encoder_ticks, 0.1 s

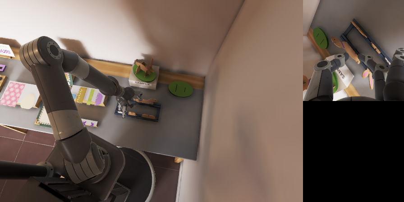R joints -51 55 -27 127 105 -5 144, 480 54 142, 25 -37 -89, -80 44 -41, 25, tips 0 -25 176, 30 121 160, 0 23 178, -30 121 160. Torso joints 955. Base. Camera 114 -244 1308, 33 17 -93, 46 -89 0
1472,2675,1739,3492,3238,1986,3685,25,0,-25,176,30,121,160,0,23,178,-30,121,160,955,0,0,2048

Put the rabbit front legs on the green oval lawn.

1597,2633,1871,3475,3342,1865,3603,25,0,-25,176,30,125,156,0,23,178,-30,125,156,956,0,0,2048
